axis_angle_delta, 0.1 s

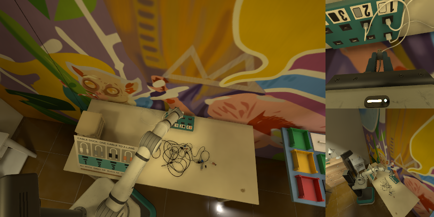R 839 138 857, 43 26 -86, -44 90 5, 14. Base. Camera 173 -166 2194, 41 26 -87, 62 -78 6

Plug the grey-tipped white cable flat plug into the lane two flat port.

position: 0.8 -1.7 -2.4; rotation: -0.13 -0.83 0.55 4.5; gripper: 0.0
base: 0.0 0.0 0.0
